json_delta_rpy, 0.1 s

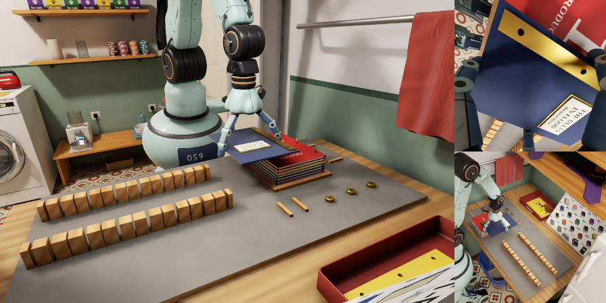R 287 58 96, -3 -1 -100, 100 0 -3, 142, tips 0 -77 146, 82 42 139, -82 42 139. Base. Camera 884 -243 363, -84 36 -40, 41 91 -4

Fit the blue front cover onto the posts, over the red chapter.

{"arm": {"position": {"x": -3.1, "y": 20.8, "z": 0.2}}}
